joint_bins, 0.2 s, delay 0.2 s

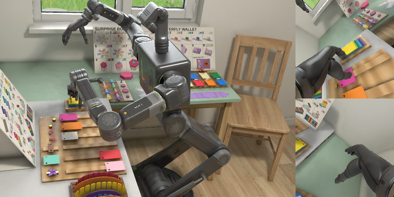R joints 100 99 -59 122 -88 84 -155, 368 -429 255, 0 0 -100, 100 0 0, 96, tips 15 -12 123, 21 106 124, 4 106 125, -13 107 122, -28 104 102. L joints 79 16 -71 101 83 -69 -16, 410 -96 79, 0 -2 -100, 8 100 -2, 57, tips 15 -11 125, 23 -83 125, 6 -84 125, -10 -40 66, -21 -39 59. Torso joints 192. Base. Camera 711 1493 1060, -33 -80 -50, -94 33 10

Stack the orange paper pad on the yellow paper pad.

128 128 128 128 128 128 128 255 128 128 128 128 128 128 128 128 128 128 128 128 128 128 128 122 144 133 127 136 127 109 166 128 128 128 128 128 128 128 128 128 128 128 128 128 128 128 128 128 128 128
